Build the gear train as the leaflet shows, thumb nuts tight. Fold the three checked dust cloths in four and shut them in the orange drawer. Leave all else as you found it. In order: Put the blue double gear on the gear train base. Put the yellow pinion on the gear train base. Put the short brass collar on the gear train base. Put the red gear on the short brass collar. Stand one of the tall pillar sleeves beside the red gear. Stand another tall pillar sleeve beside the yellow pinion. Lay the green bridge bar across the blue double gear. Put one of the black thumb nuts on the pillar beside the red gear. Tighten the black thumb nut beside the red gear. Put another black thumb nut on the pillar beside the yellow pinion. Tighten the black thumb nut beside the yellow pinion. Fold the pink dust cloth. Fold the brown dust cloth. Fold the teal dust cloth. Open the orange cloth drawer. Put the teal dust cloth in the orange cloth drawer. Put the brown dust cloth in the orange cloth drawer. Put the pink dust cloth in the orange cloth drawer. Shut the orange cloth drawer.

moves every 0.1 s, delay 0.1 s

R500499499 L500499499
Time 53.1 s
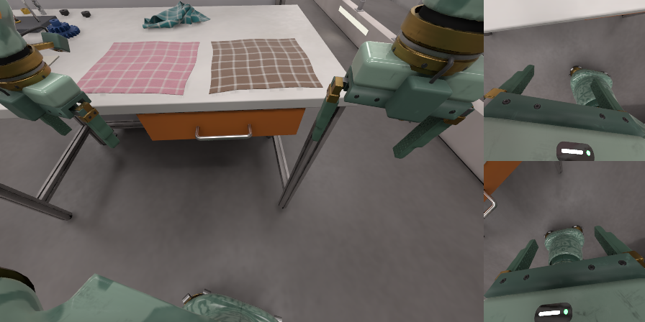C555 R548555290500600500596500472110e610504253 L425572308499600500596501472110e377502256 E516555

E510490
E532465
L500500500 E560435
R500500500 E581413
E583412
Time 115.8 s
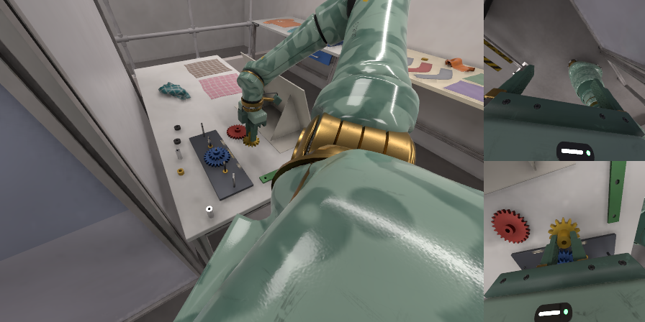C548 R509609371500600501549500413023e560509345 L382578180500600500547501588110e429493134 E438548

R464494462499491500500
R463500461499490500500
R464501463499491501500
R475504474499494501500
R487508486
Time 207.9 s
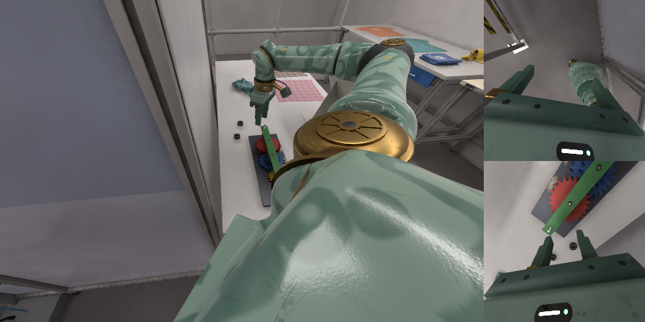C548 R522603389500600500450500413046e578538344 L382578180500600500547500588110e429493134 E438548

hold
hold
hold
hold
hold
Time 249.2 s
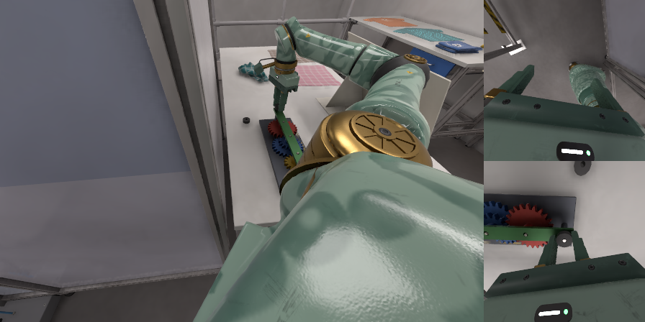C548 R537591392500600499464501593028e585543339 L391578176500600500547500588110e437492128 E438548

hold
R501500500501519500500e500505500
R501500500501539500500
R500500500501548500500
R500500500501548500500
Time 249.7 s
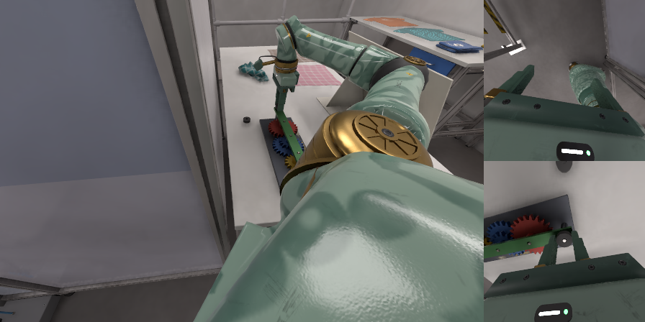C548 R537591392500600499508501600028e585544339 L391577175500600500547500588110e437491128 E438548

R500500500502548500500e501508500
R500500500502545500500
R500500499501529500500
hold
hold
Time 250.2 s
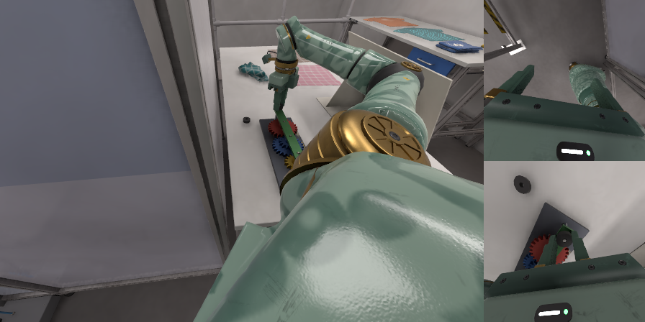C548 R537591392499600499563501577028e585547339 L391577175500600500547500588110e437491128 E438548

hold
R500500499501500500515
R500500499501500500514
hold
R501500500500499500500
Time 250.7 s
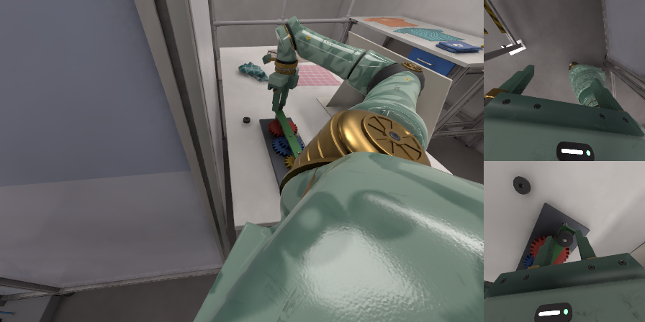C548 R537591392499600500563500577042e585547339 L391577175500600500547500588110e437491128 E438548

hold
R500499500
R500499500500489500500
R500499500500469500500
R500500500499454500500e500495500
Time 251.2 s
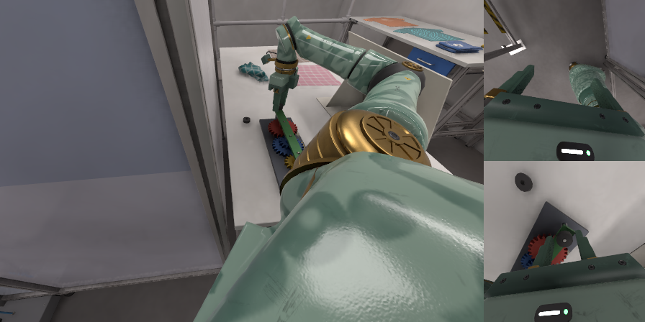C548 R537591392499600500546500589042e585546339 L391577175500600500547500588110e437491128 E438548

R500500500499449500500
R500499500499449500500
R501499500500449500500e501497500
R501499499500449500500
R501500499500448500500
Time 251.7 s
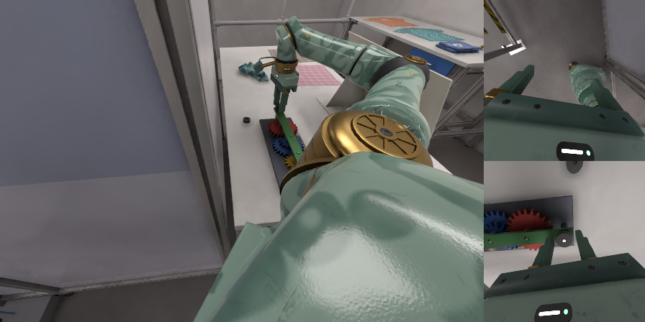C548 R537591392499600500457500590042e585544339 L391578176500600500547500588110e437492128 E438548

R500500500499448499500
R500499500499449500500e499496501
R500499500499449500500
R501500500500449500500
R501500500500449500500e500497500
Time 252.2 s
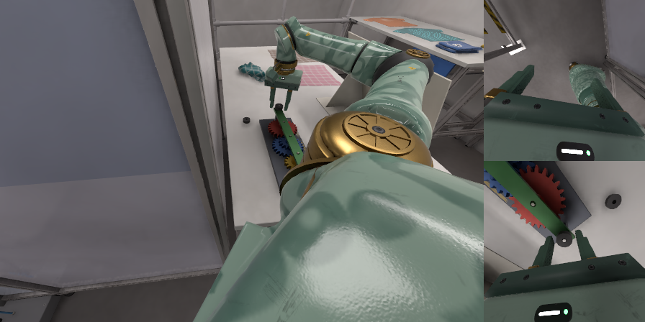C548 R537591392500600500402501519042e585540339 L391578176500600500547500588110e437492128 E438548

R501499500499449500500
R500499500499448500500
R500500500499448500500
R500500499499449500500e500498500
R500499500500449500500
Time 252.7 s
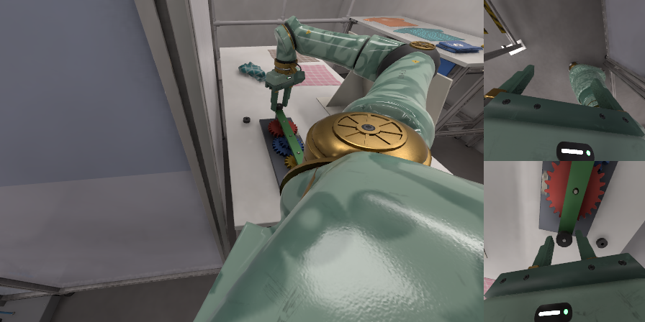C548 R537591392501600500427500432042e585538339 L391577175500600500547500588110e437491128 E438548

R500499500500449500500
R501499500499449500500
R500499500499448500500e500498500
R500500500499448500500
R500500500499449500500
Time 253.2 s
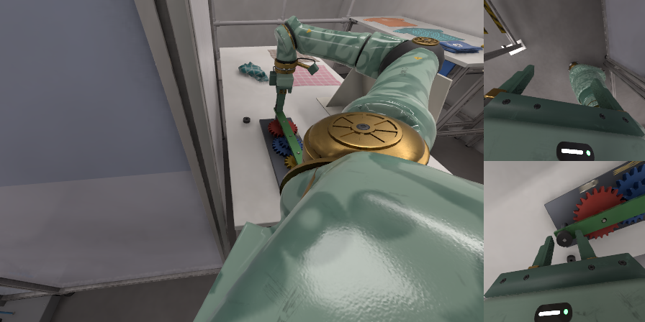C548 R537591392500600501512500401042e586536338 L391577175500600500547500588110e437492128 E438548

R501500500499449500500
R501499500499449500500e500495499
R500499500500449500500
R500499500500449500500e500499500
R500499499499448500500
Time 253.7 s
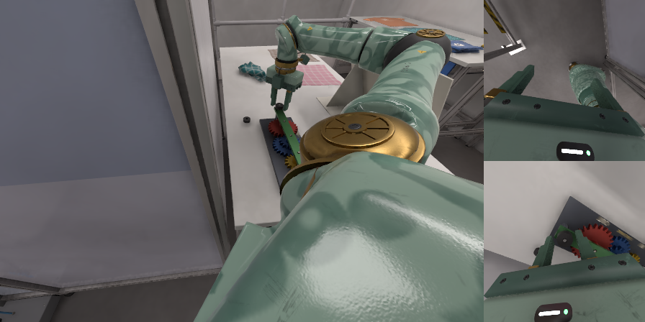C548 R537591392500600501586501450042e586533338 L391577175500600500547500588110e437491128 E438548

R500500499499459500500
R501500500500480499500
R500500500500495500500
hold
hold
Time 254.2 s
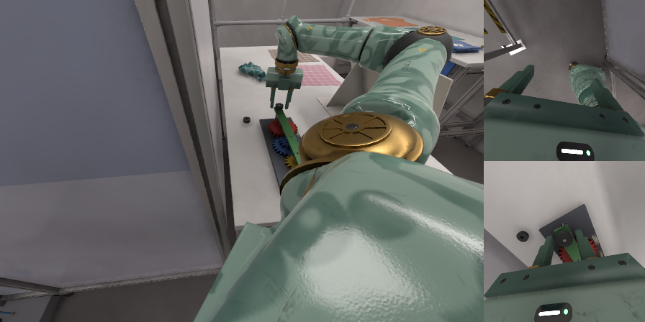C548 R537591392499600500599501484042e586532338 L391577175500600500547500588110e437491128 E438548

hold
R500499500500500500473
hold
hold
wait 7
R500500500500513500500
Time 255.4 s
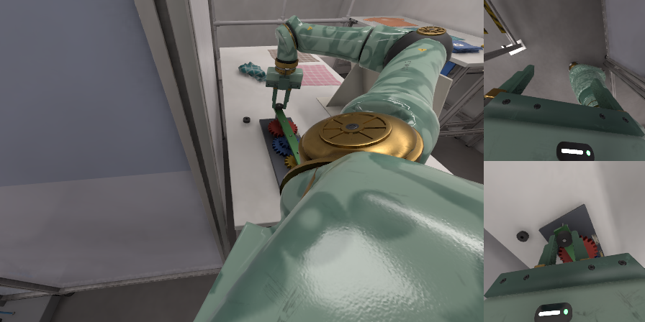C548 R537591392500600500599500484028e585532338 L391577175500600500547500588110e437491128 E438548

R500500500500526500500
R500500500501532500500
R500500500501532500500e501505500
R500500500501532500500
R500500500501529500500
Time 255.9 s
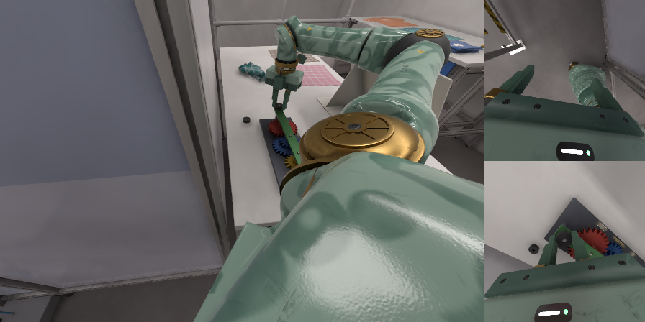C548 R537591392500600500577500436028e585534338 L391577175500600500547500588110e437491128 E438548

R500500500501519500500
hold
hold
hold
R500500500501512500500
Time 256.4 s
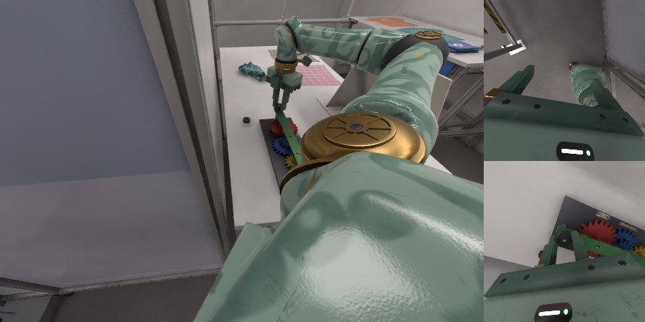C548 R537591392500600500565500424028e585534338 L391577175500600500547500588110e437491128 E438548

R500500500501526500500
R500500500501532500500e501504499
R500500500501532500500
R500500500501532500500
R500500500501529500500
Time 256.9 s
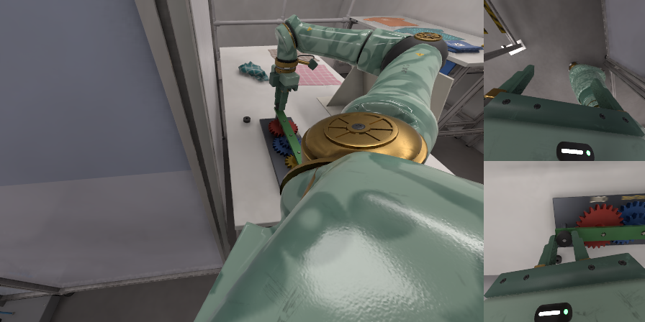C548 R537590392501600499518499402028e585535338 L391577175500600500547500588110e437491128 E438548

R500500500501519500500
hold
hold
hold
R500500500501513500500e501505500
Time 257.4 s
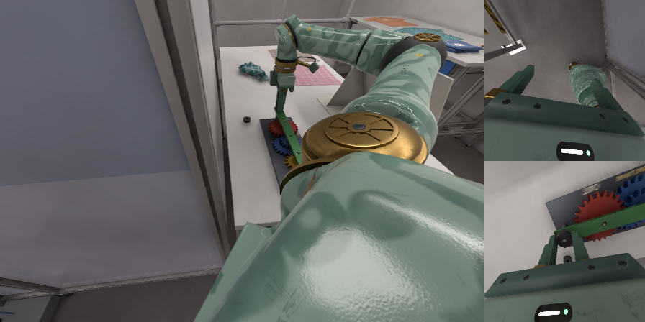C548 R537590392501600499502499400028e585535338 L391577175500600500547500588110e437491128 E438548

R500500500502525500500
R500500500502531500500
R500500500502532500500
R500499500501532500500
R500499500501530500500
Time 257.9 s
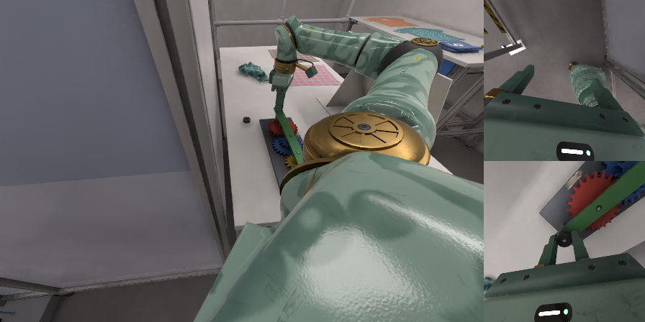C548 R537591392500600499451499413028e585537338 L391577175500600500547500588110e437491128 E438548

R500499500501519500500
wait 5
R500499501
hold
hold
R500499501502513500500e500506501
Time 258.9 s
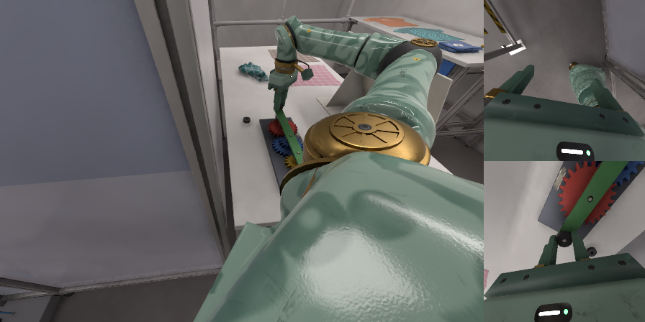C548 R537591392500600499437499422028e585537339 L391577175500600500547500588110e437491128 E438548

R500499501502526499500
R500499501502532499500
R500499501502532499500
R500499501502532499500
R500499501502530499500
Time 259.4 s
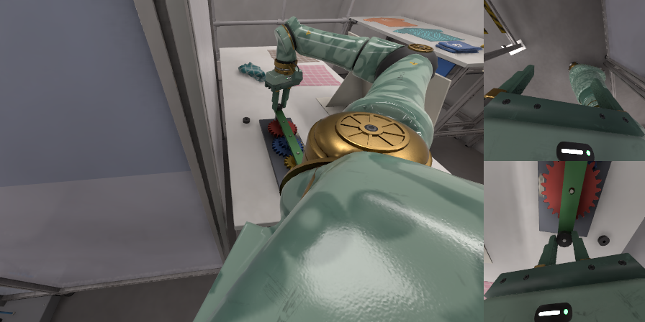C548 R537591392500600499407500464028e585539339 L391577176500600500547500588110e437492128 E438548

R500499501501520499500
hold
hold
hold
R500499501501513499500
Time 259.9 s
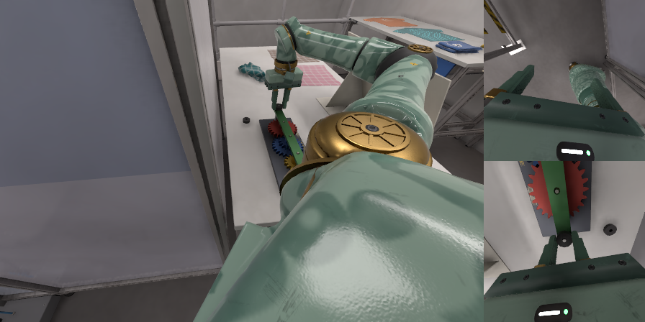C548 R537591392500600499402500481028e585539339 L391577176500600500547500588110e437492128 E438548

R500499501501526499500e500506500
R500499501501532499500
R500499501501532499500
R500499501502532499500
R500499501502530499500
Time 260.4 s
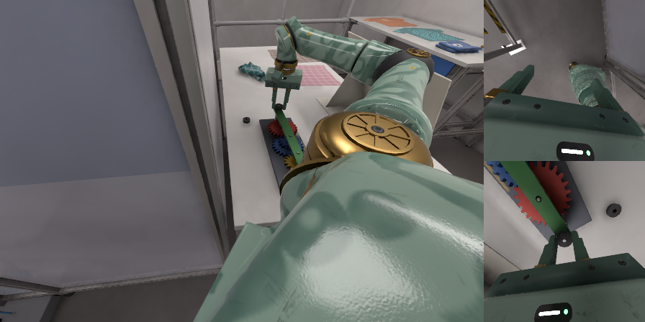C548 R537591392500600499405500532028e585541339 L391577176500600500547500588110e437492128 E438548

R500499501501520499500
hold
hold
hold
R500499501501513500500
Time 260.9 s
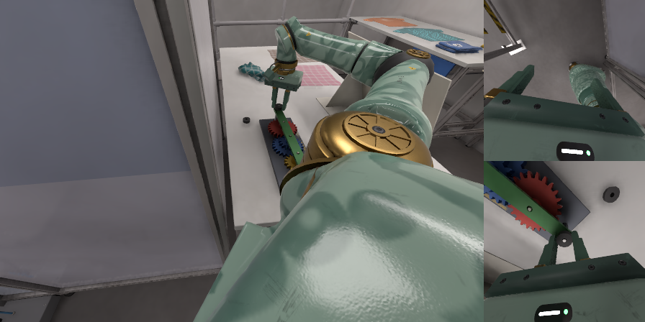C548 R537591392500600499412500548028e585541339 L391577176500600500547500588110e437492128 E438548

R500499501501526500500
R500499501501532500500e499506501
R500499501501532500500
R500499500501532499500
R500499500501530499500
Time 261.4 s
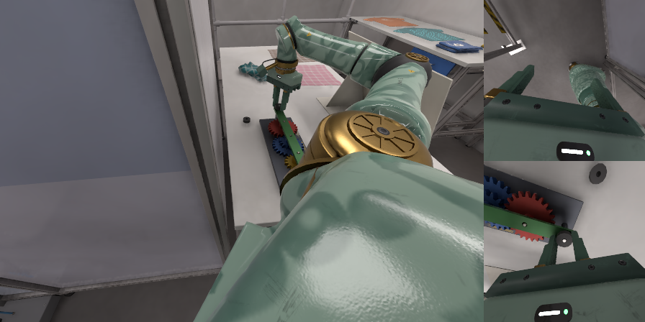C548 R537591392500600499448501586028e585543339 L391577175500600500547500588110e437491128 E438548

R500499500501519500500
hold
R500499500500502500500
hold
hold
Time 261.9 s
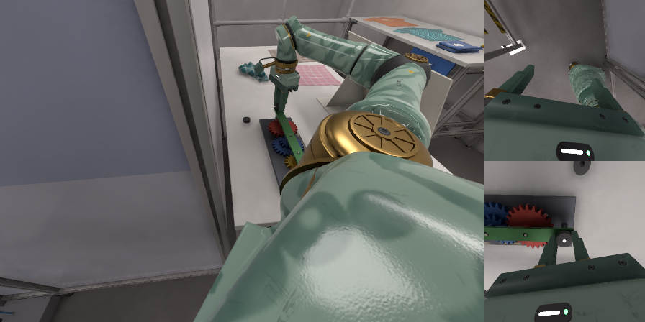C548 R537591392500600499464501593028e585543339 L391577175500600500547500588110e437491128 E438548

R500499500501512500500
R500499500501525500500
R500499500501532500500e500506500
R500499500501532500500
R500499500501532500500
